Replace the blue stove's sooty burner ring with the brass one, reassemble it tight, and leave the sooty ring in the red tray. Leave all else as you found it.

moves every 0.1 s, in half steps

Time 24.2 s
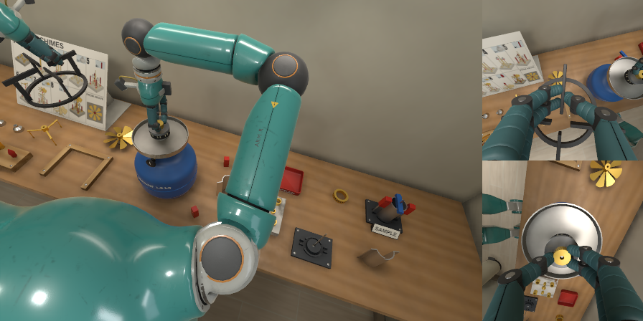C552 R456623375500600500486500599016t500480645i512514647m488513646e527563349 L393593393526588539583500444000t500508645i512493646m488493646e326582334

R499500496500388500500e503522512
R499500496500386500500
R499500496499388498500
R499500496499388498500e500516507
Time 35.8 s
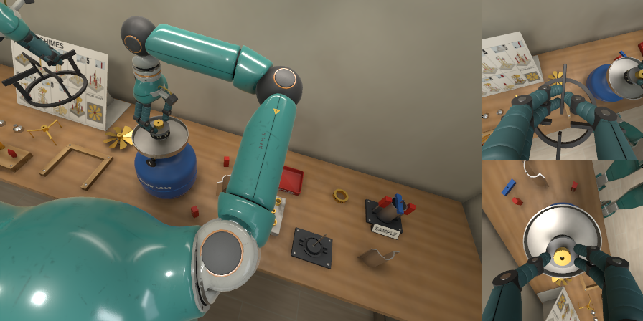C552 R456622374500600500438500422034t500473645i512525647m488525647e527572354 L393593393526588539583500444000t500508645i512493646m488493646e326581334

R500500500500608500500
R500498500500608500500
R502500499498608501500
R500500500499608503500
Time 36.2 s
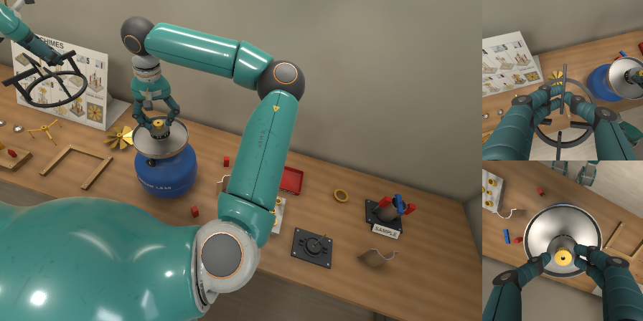C552 R456622374500600500401500490034t500473645i512525647m488525647e527569352 L393593393526588539583500444000t500508645i512493646m488493646e326581334

R500500500500608500500
R500500500500608500500e497476488
R500500500500608500500
R502498499498608501500e498476487
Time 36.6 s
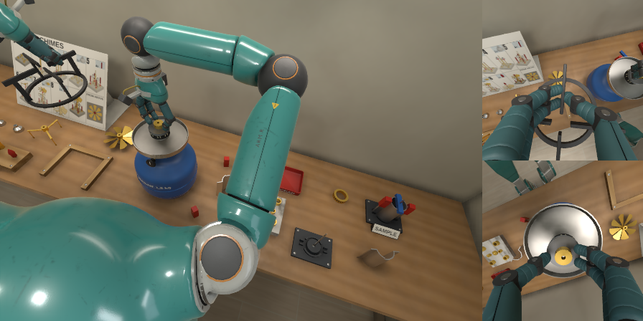C552 R456622374500600500424500565034t500473645i512525647m488525647e527564350 L393593393526588539583500444000t500508645i512493646m488493646e326582334

R500498500500608500500
R500500500500608500500e495472484
R500500500500608500500
R500500500501608502500
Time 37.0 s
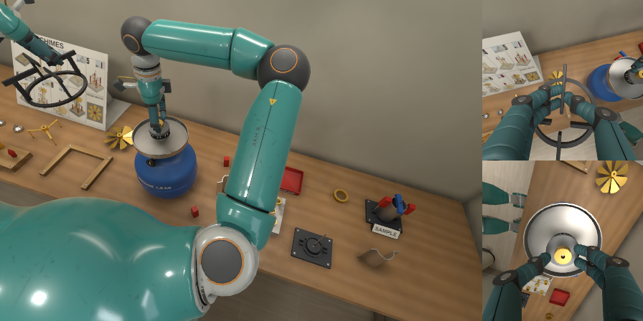C552 R456622374500600500493500600034t500473645i512525647m488525647e525559347 L393593393526588539583500444000t500508645i512493646m488493646e326581334

R502500499500606500500e495474484
R502500499498608501500
R500500500500608500500
R500502500500606500500t500504500i500494500m500495500
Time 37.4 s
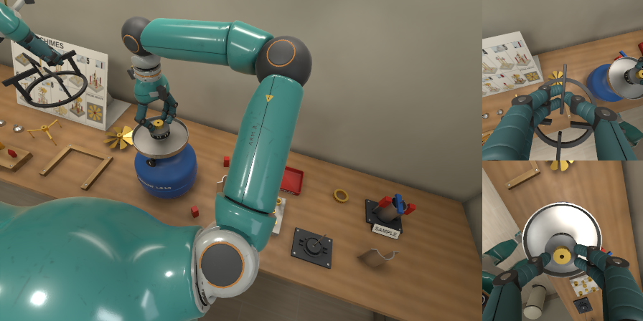C552 R456622374500600500567500575034t500474645i512525647m488525647e524554344 L393593393526588539583500444000t500508645i512493646m488493646e326581334

R500500500501608502500t500505500m500494500e499496496
R500500500500606500500t500505500i500494500m500494500
R502502499498592501500t500505500i500494499m500494499
R500500500500574500500t500500499i500494500m500494500
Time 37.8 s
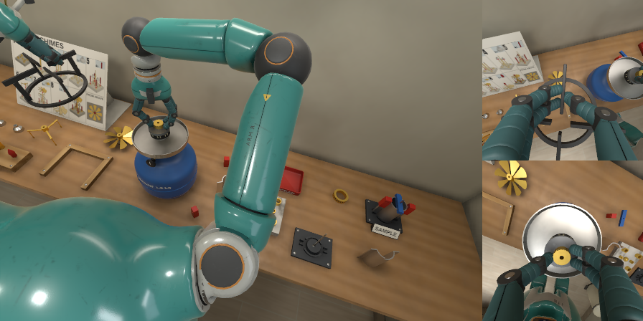C552 R456622374500600500599500512022t500479646i512517647m488518647e523552343 L393593393526588539583500444000t500508645i512493646m488493646e326582334

R502502499500544500500t500499500i500494500m500495500
R500500500500516500500i500495500m500495500
R500500500500504500500i500499499m500495500
R500500500500496500500m500497500
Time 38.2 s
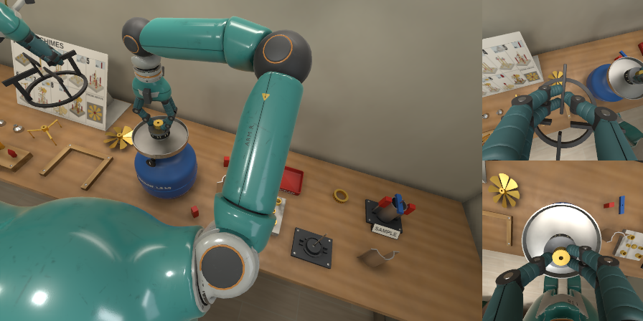C552 R456622374500600500600500499020t500477646i512514647m488513647e522551342 L393593393526588539583500444000t500508645i512493646m488493646e326582334

R500500500500470500500t500506498i500495498m500497498
R500500500500442500500t500510497i500491498m500494497e505510508
R500500500500414500500t500510497i500491497m500494497
R499500498500396500500
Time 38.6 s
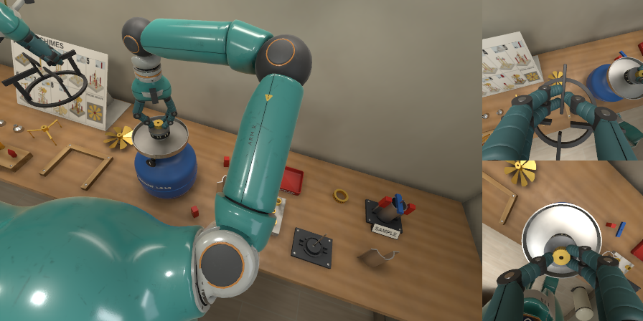C552 R456622374500600500589500546017t500479645i512513647m488512646e524553344 L393593393526588539583500444000t500508645i512493646m488493646e326581334

R499500498500390500500m500494498e510526515
R499500498500390500500i500491497
R499500498500390500500t500510496i500490496m500492497
R499500498500388500500t500511496i500488496e507524515
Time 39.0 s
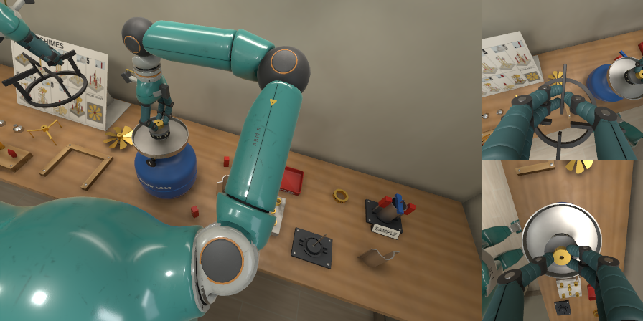C552 R456622375500600500527500596016t500480645i512514647m488513646e526560347 L393593393526588539583500444000t500508645i512493646m488493646e326582334

R499500496500388500500m500491496
R499500496500388500500
R501500497500388500500i500487495m500490496e505524511
R499500496500388500500
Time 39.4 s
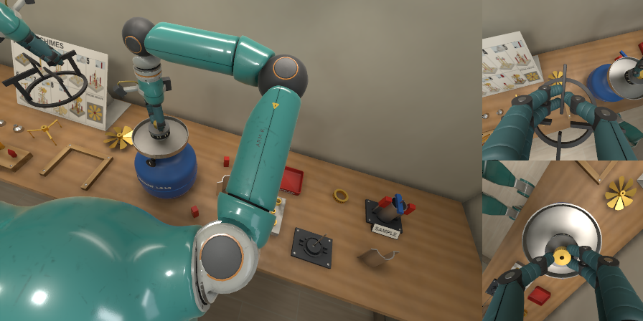C552 R456622375500600500448500585016t500480645i512514647m488513646e527565350 L393593393526588539583500444000t500508645i512493646m488493646e326581334

R499498496502386499500
R501498494501386497500e500522512
R502500496501388497500e501508504
R502500496499388498500
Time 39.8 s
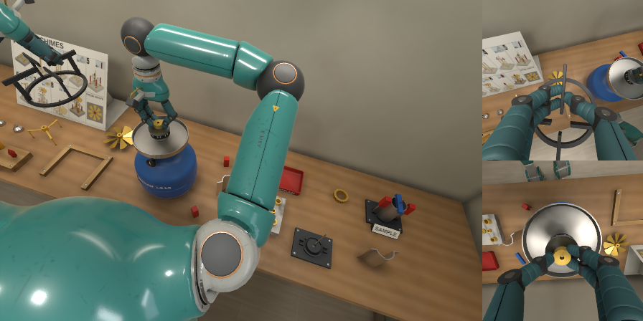C552 R456622375500600500402500519016t500480645i512514647m488513646e527569352 L393593393526588539583500444000t500508645i512493646m488493646e326581334

R502500496499388498500e503518508
R502500496500388500500
R502498496502388499500
R503498498501388497500e500518507
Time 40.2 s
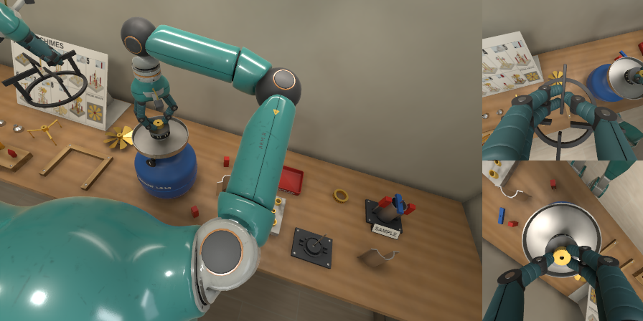C552 R456622375500600500420500440016t500480645i512514647m488513646e527574354 L393593393526588539583500444000t500508645i512493646m488493646e326581334

R503500498501388497500
R503498498502388499500
R504498499500388500500e500520507
R504498499500388500500
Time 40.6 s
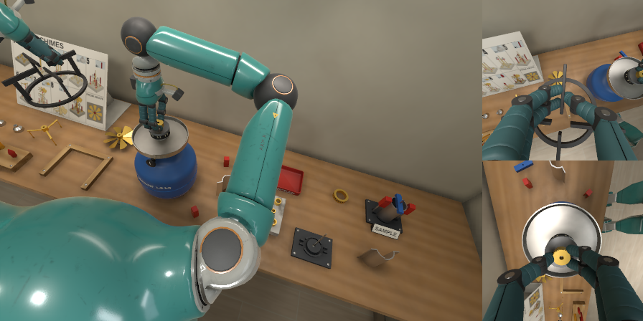C552 R456622374499600500480500402016t500480645i512513647m488512646e527578356 L393593393526588539583500444000t500508645i512493646m488493646e326581334

R503498501502388499500e499516506
R503498501502388499500
R503498501502388499500 Lt500469480m500534474
R501498502502392499500e496516505
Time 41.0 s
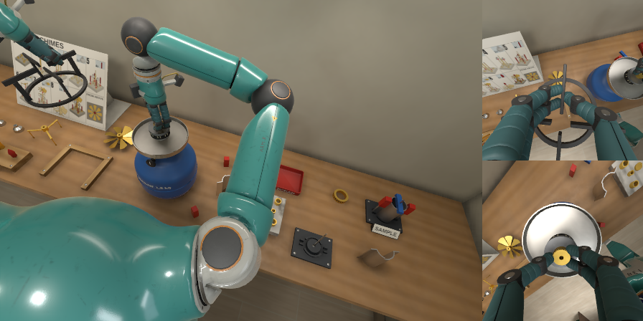C552 R456622374500600500567500425016t500479645i512513647m488512646e527583357 L393593393526588539583500444000t500508645i512493646m488493646e325581334

R501498502502406499500
R500498500500424500500t500509497i500491497m500493497
R500498500500456500500t500503499i500497499m500498499
R498498501t500499500i500501500m500501500
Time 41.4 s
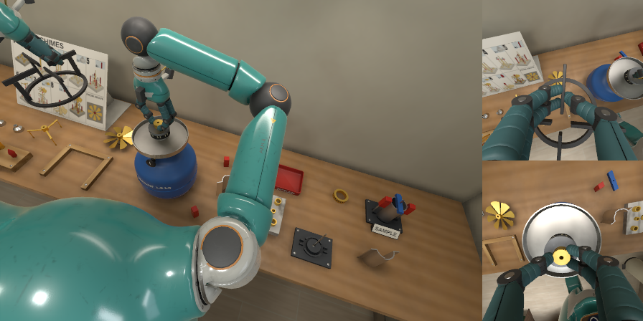C552 R456622374500600500592500462018t500479645i512514647m488513646e526585358 L393593393526588539583500444000t500508645i512493646m488493646e326582335

Rt500498500i500502500m500502500
R500498500t500497500i500503500m500503500
Rt500496500i500503500m500504500
Rt500495500i500510499m500511500
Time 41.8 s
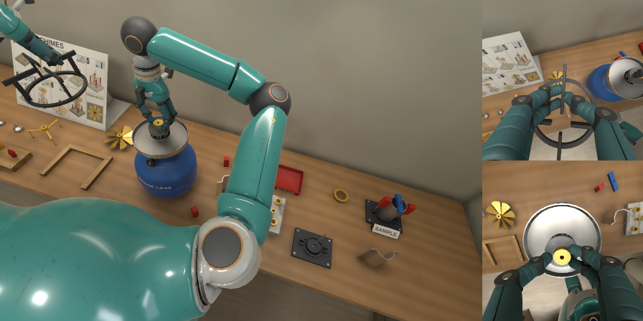C552 R456622374500600500592500462025t500475645i512518647m488517647e526585358 L393593393526588539583500444000t500508645i512493646m488493646e326582335

Rt500498500i500508499m500509500
hold
R500500500500502500500
R500498500500512500500e503494498
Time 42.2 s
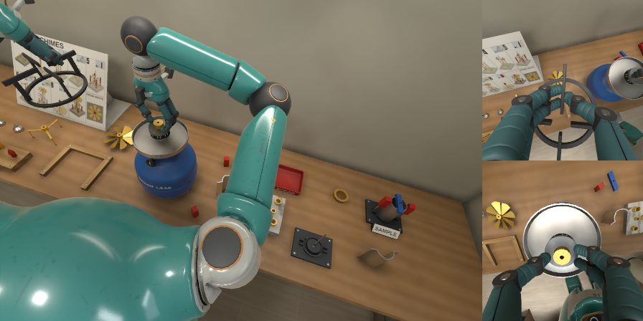C552 R456622374500600500592500460034t500473645i512525646m488525647e526585358 L393593393526588539583500444000t500508645i512493646m488493646e326582335

R500498500500526500500
R500498500500554500500
R500502500500578500500e504486495
R500500500500594500500
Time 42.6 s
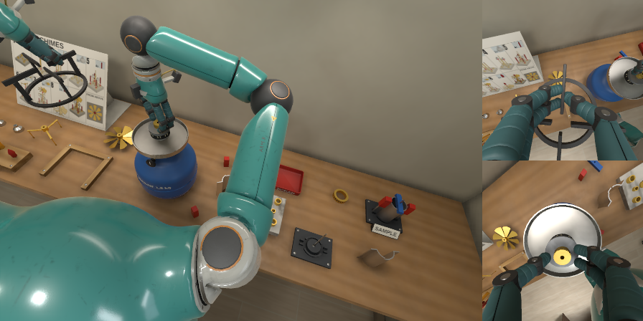C552 R456621374500600500566500424034t500473645i512525646m488525647e526583358 L393593393526588539583500444000t500508645i512493646m488493646e326581334

R502500499500604500500
R502500499499608503500e503480493
R500498500501606502500
R500498500500608500500
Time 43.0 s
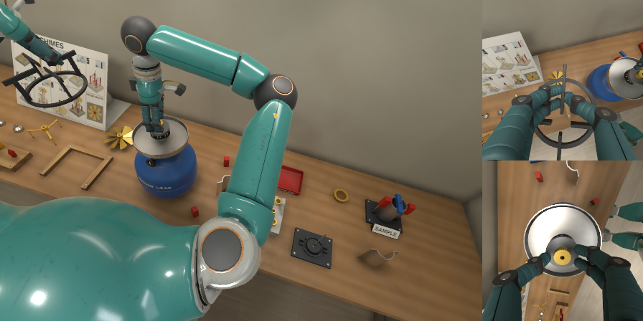C552 R456621374500600500492500400034t500473645i512525646m488525647e527579356 L393593393526588539583500444000t500508645i512493646m488494646e325581334

R500500500498608501500e500480493
R500500500498608501500
R502500499498608501500e503478491
R500500500500606500500
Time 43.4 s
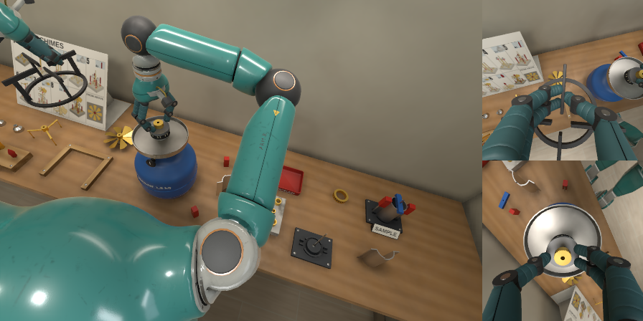C552 R456621374500600500423500436034t500473645i512525646m488525647e527574355 L393593393526588539583500444000t500508645i512493646m488493646e326581334

R500500500500608500500
R500500500500608500500e501478490
R502500499500608500500
R502500499498608501500e501474487
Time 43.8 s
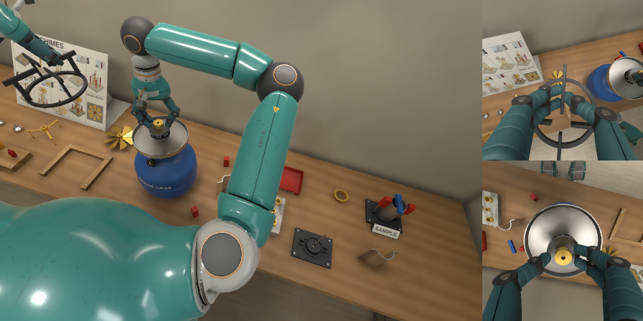C552 R456622374500600500401500510034t500473645i512525646m488525647e527570353 L393593393526588539583500444000t500508645i512493646m488493646e326581334

R500500500498606501500
R500498500500608500500
R500500500500608500500e497476488
R500500500500606500500
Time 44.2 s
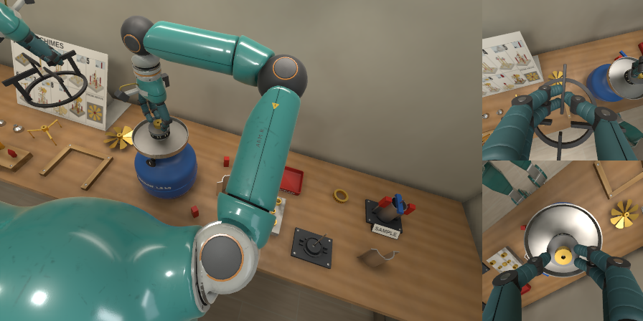C552 R456622374500600500438500578034t500473645i512525646m488525647e527565350 L393593393526588539583500444000t500508645i512493646m488493646e326581334

R500500500501606502500
R501500497501608502500e497474485
R502498499498608501500
R500498500498608501500
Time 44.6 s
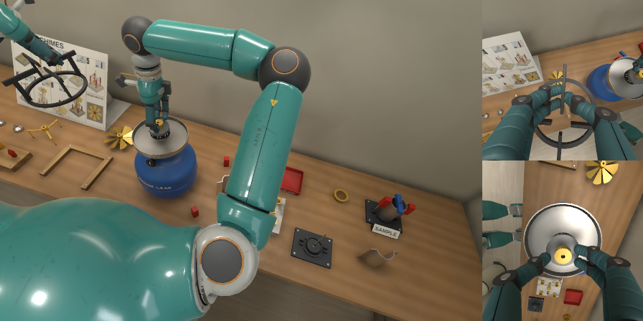C552 R456621374500600500513500599034t500473645i512525646m488525647e526560347 L393593393526588539583500444000t500508645i512493646m488493646e326582334

R500500500500608500500e492472484
R500500500500608500500
R500500500500608500500t500504500i500497500m500496500
R500502500500608500500t500505500i500496500m500495500
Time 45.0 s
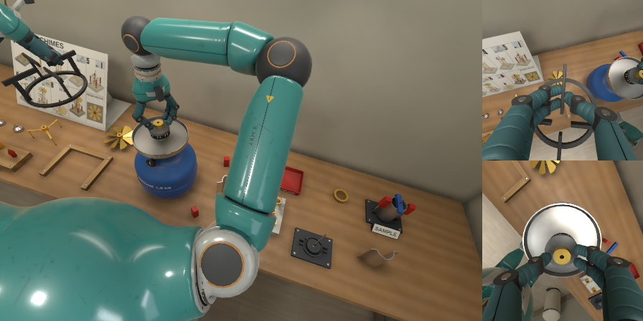C552 R456622374500600500580500560031t500475645i512524646m488523647e524554344 L393593393526588539583500444000t500508645i512493646m488493646e326581334

R500502500500604500500i500496500m500495500e496490493
R502502499500590500500t500505500i500496500m500495500
R502502499500574500500t500505500i500496500m500495500
R500500500500544500500t500499500i500496500m500495500
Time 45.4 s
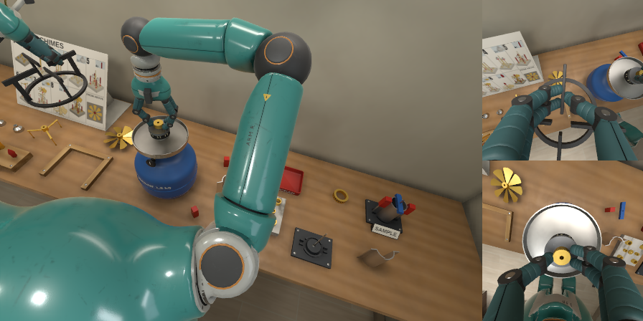C552 R456622374500600500600500503022t500479646i512519646m488517647e523552343 L393593393526588539583500444000t500508645i512493646m488493646e326581334

Rt500499500i500496501m500495500
R503500501500504500500i500496501m500495500
R503500501500498500500i500495500m500495500
R500500500500472500500i500494500m500500499
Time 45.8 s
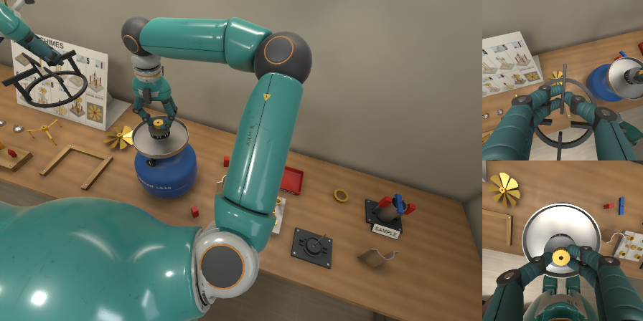C552 R456622374500600500600500502020t500477646i512514647m488513647e523552342 L393593393526588539583500444000t500508645i512493646m488493646e326581334

R500500500500444500500i500494500m500501500e507512507
R500500500500418500500t500504499i500498499m500497499
R499500498500400500500t500508497i500495497m500493498
R499500498500394500500e510524515
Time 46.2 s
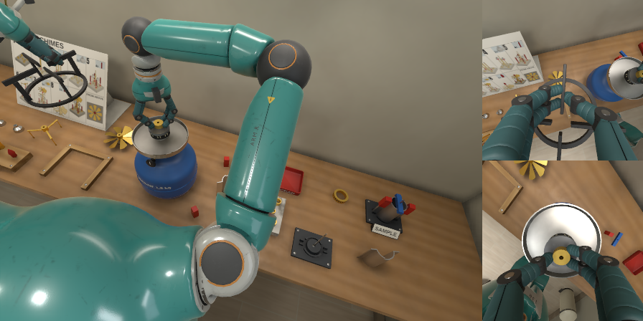C552 R456622375500600500579500561018t500478645i512514647m488512646e525556345 L393593393526588539583500444000t500508645i512493646m488493646e326582334

R499500498500394500500t500508498i500493497
R499498498500394500500t500508498i500492497m500493498
R499500498500392500500t500509497i500490496m500492497e506524513
R501500497500392500500t500510497i500489496m500490497
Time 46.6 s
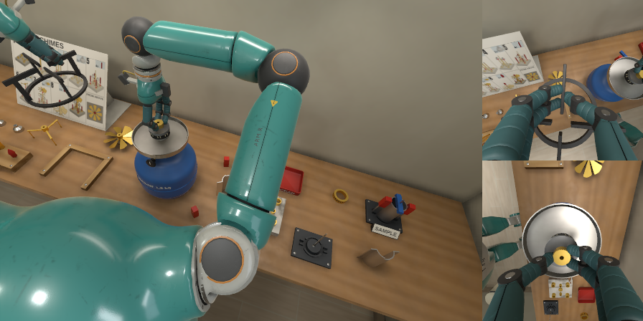C552 R456622375500600500512500599017t500479645i512514647m488512647e526561348 L393593393526588539583500444000t500508645i512493646m488493646e326582334

R499498496500392500500t500511496i500488495m500490496
R501498497500394500500t500512496m500489496e505520511
R501500497500394500500i500487495
R499500496502394499500t500511496
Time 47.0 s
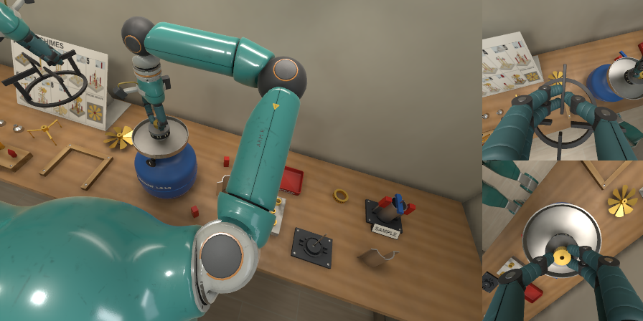C552 R456622375500600500447500585016t500480645i512514647m488513647e527566351 L393593393526588539583500444000t500508645i512493646m488494646e326581334

R502498496500392500500e501520509
R502498496499392498500e501510504
R502498496501394497500
R502500496502394499500e500514507
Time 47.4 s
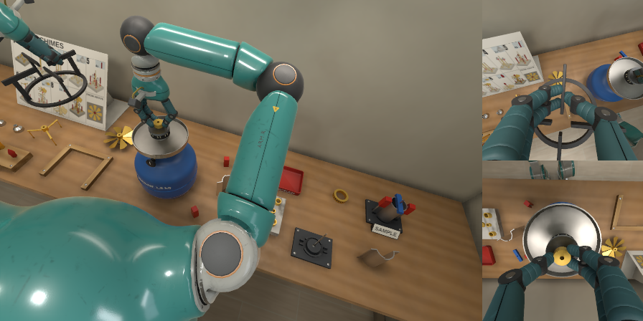C552 R456622375500600501401500511016t500480645i512514647m488513647e527570353 L393593393526588539583500444000t500509645i512493646m488494646e326581334

R503502498500394500500
R503500498499394498500
R503500498499396498500e500518507
R503500498502408499500
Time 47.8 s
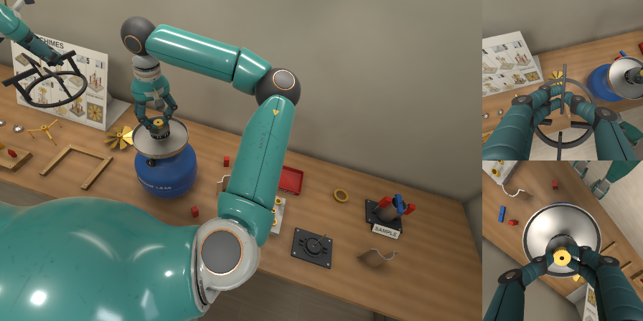C552 R456622374500600500421500439016t500480645i512514647m488513647e527574354 L393593393526588539583500444000t500509645i512493646m488494646e326581334

R503498498502428499500
R502496499499458498500
R503494501
R503494501500500500500
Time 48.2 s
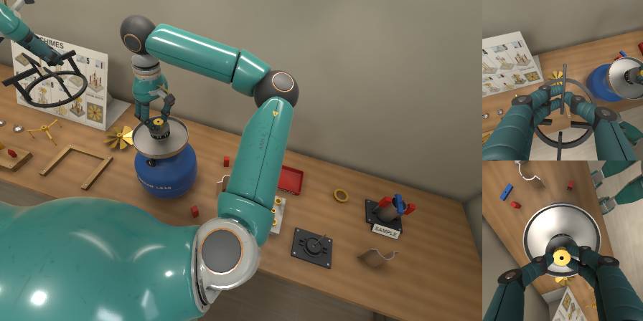C552 R456621374500600499440500420016t500480645i512514647m488512647e527576355 L393593393526588539583500444000t500509645i512493646m488494646e326581334

hold
hold
R502500499t500507498i500491497m500492497
Lt500468479m500533476
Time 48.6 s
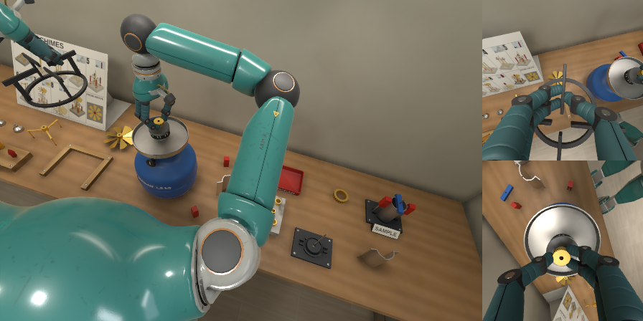C552 R456621374500600500439500421017t500479646i512513647m488512647e527576355 L393593393526588539583500444000t500508645i512493646m488494646e326581334

R502492499
R502482499t500509497i500492497
R500476500
R500472500
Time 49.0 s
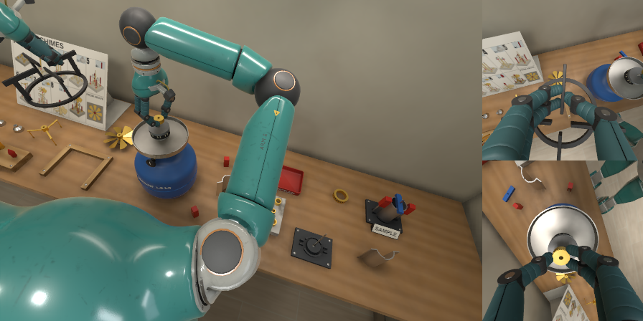C552 R456617374500600500439500421017t500478646i512513647m488512646e527574355 L393593393526588539583500444000t500508645i512493646m488493646e326581334

R511464502504504502500
R528462503508510505500
R554478506513518508500e560490475
R572496508515526512500e587500465
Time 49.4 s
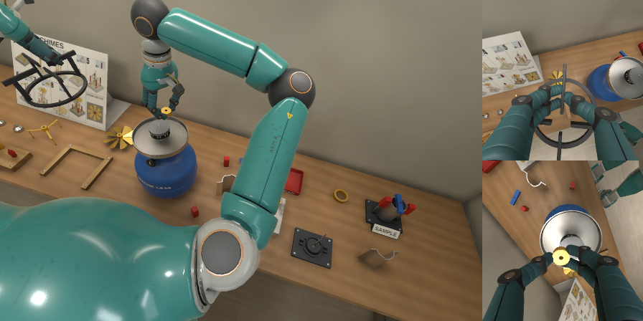C552 R464611376496600507431502428017t500478646i512513647m488512646e533572351 L393593393526588539583500444000t500508645i512493646m488493646e326581334

R581504511516530513500e598506456
R581506511519528514500e594510451
R580506510519528514500e591516446
R580506510519528514500e585516440
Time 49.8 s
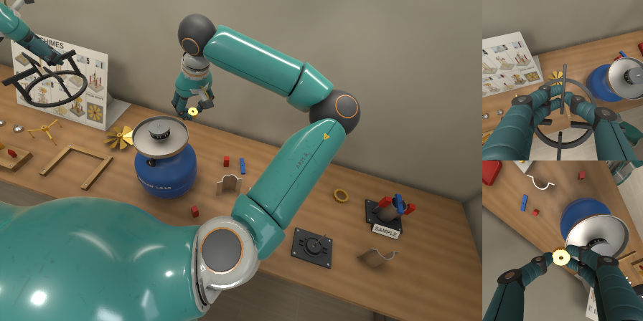C552 R482613378489597523417503445017t500478646i512513647m488512646e554574340 L393593393526588539583500444000t500508645i512493646m488493646e326581334

R579512511518528512500e576514437
R576514510518528512500
R570524509516528513500
R565532508519528514500
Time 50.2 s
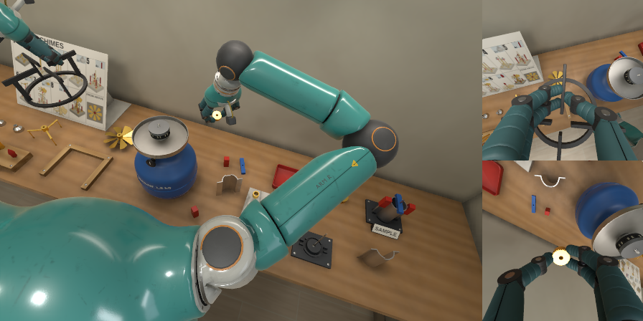C552 R498617381486591538407501464017t500478646i512513647m488512646e569578326 L393593393526588539583500444000t500508645i512493646m488493646e325581334

R562542507519530514500
R558550508518530512500
R554556506515528512500
R551560505512528511500
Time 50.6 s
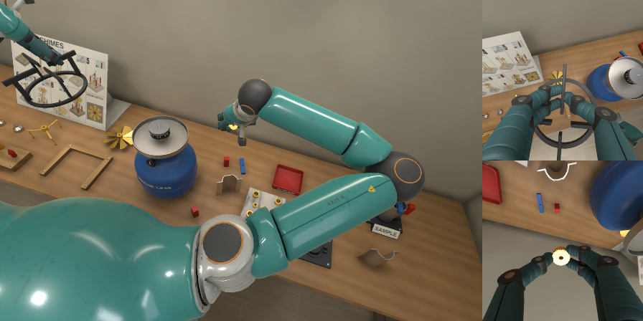C552 R510628383488584553401495485017t500478646i512513647m488512646e579583312 L393593393526588539583500444000t500508645i512493646m488493646e326581334

R552562507505528511500
R550562508498526508500
R551562509490526507500
R550560511484526505500
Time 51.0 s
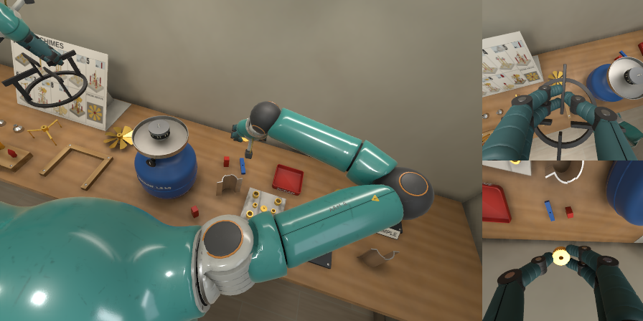C552 R521641384493585552401489505017t500478646i512513647m488512646e582586306 L393593393526588539583500444000t500508645i512493646m488493646e326581334

R550560511479526504500
R547562510476526504500
R543566510473526503500
R537568509473526503500e490514533
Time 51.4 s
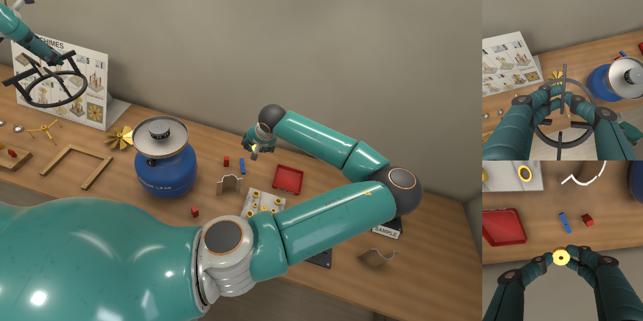C552 R531656386499593536404489527017t500478646i512513647m488512646e582590309 L393593393526588539583500444000t500508645i512493646m488493646e326581334

R532570508473526503500
R527572509473526503500
R523576506473526503500
R520576506473524503500
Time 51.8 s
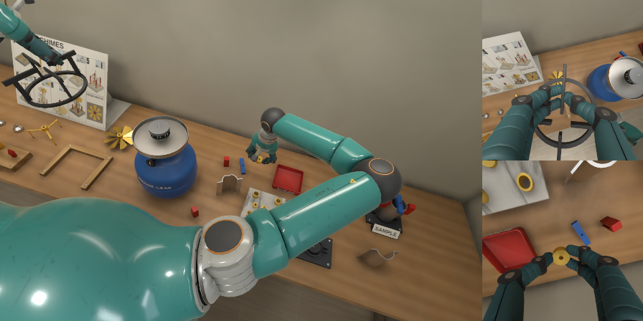C552 R537672387501599516412494546017t500478646i512513647m488512646e579595317 L393593393526588539583500444000t500508645i512493646m488493646e326581334

R519578504475524502500
R518576505476524504500
R512562504483518504500
R508548502491510501500
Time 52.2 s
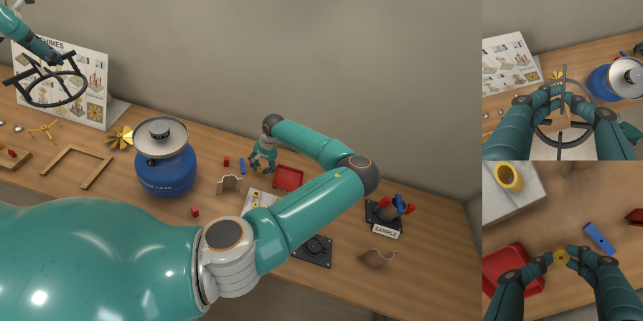C552 R540687388500600501420499559017t500478646i512513647m488512646e576603325 L393593393526588539583500444000t500508645i512493646m488493646e326581334

R504534499
R503524501t500507498i500494498m500494498
R500512500500502500500t500502499i500498499m500498499
Rt500499500i500501500m500501500
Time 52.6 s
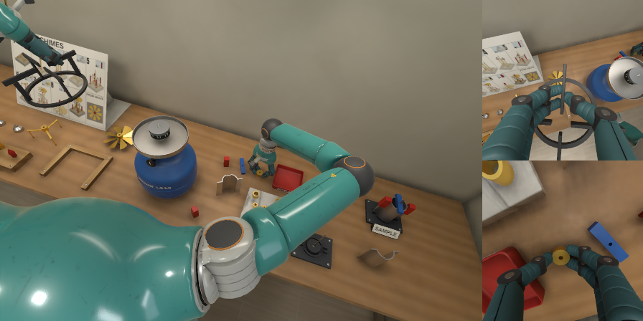C552 R540691388500600500421500561018t500477646i512513647m488512647e575606327 L393593393526588539583500444000t500508645i512493646m488493646e326581334

R500500500t500498500i500502500m500502500
Rt500497500i500503500m500503500
Rt500496500i500504500m500504500
Rt500491500i500513500m500514500
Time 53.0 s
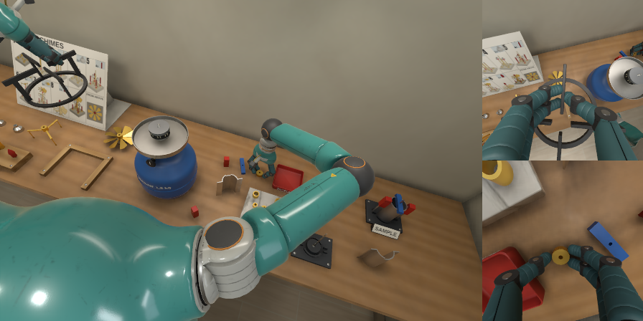C552 R540691388500600500421500561026t500473646i512517647m488516647e575606327 L393593393526588539583500444000t500508645i512493646m488493646e326581334

Rt500495500
Rt500499500
hold
R500496500
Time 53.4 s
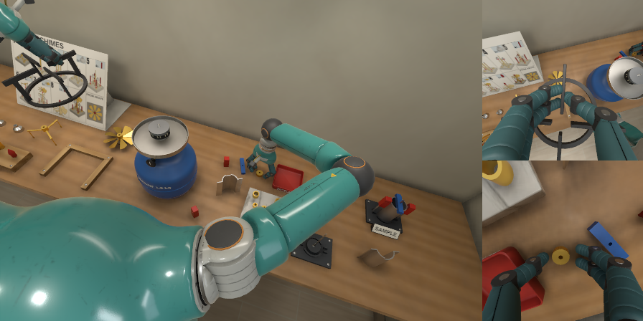C552 R540691388500600500421500561040t500470646i512528647m488527647e575606327 L393593393526588539583500444000t500508645i512493646m488493646e326581334

R500482500
R497464499501500502500t500497500i500504500m500504500e505478492
R493438497508502502500t500489500i500512500m500512500e510462482
R488416496517504504500t500486500i500514500m500515500
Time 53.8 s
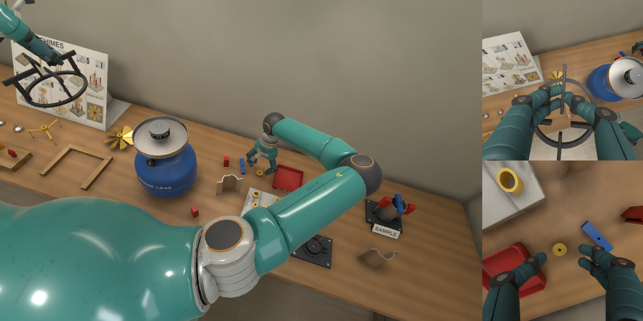C552 R539681388499600504421497562053t500464646i512535647m488534647e576601325 L393593393526588539583500444000t500508645i512493646m488493646e326581334

R481402493526504507500
R475400490532504508500
R467400490534504509500m500502500
R459404488535504510500
